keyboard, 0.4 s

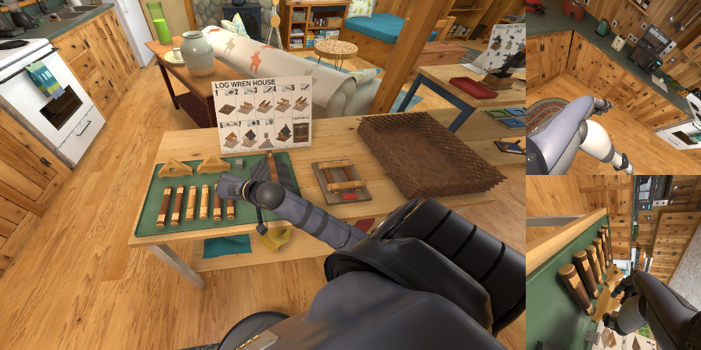R -117 531 406, -15 64 76, -99 -10 -11, 18, tips 15 24 124, 15 71 125, 6 43 74, -10 40 66, -22 39 60. L -578 115 17, -46 45 76, 74 -28 61, 96, tips 15 12 123, 21 -106 124, 4 -106 125, -13 -107 122, -28 -104 102. Base. Head -36 48. Camera 621, -1 76 65, 100 1 0

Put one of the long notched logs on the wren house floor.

R> a4 f21 s4 i1
